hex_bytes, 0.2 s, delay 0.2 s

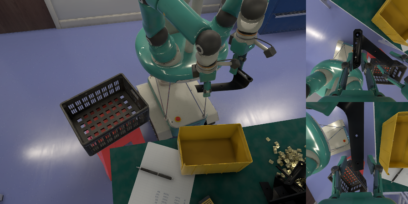R 196 656 501, 17 98 8, 7 7 -100, 56. L 309 607 549, 7 99 -12, -78 -2 -63, 19. Camera 1609, 0 84 55, 100 0 0

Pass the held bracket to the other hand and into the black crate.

8008058058037FF7F3D62800800800800800800FFD
